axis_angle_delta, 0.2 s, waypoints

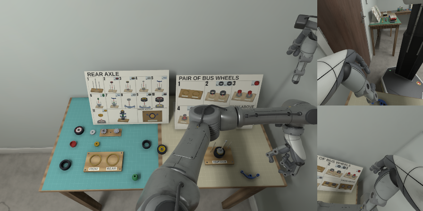R 605 45 554, 0 0 -100, 100 0 0, 104, tips 9 -10 133, 25 112 135, 7 113 135, -11 113 131. L 490 -86 172, -34 29 -90, 61 79 2, 16, tips 16 -28 122, 17 -74 123, 7 -47 80, -11 -44 72. Base. Camera 80 224 908, 55 25 -80, 40 -92 -1

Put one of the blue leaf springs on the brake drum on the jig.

right position: 0.0 0.0 0.0
left position: -0.1 -0.7 -3.2; rotation: -0.10 -0.13 -0.99 16.2; thumb: 0.0 0.0 0.0; index: 0.0 0.0 0.0; middle: 0.0 -0.1 0.0; ring: 0.0 -0.1 0.0
base: 0.0 0.0 0.0
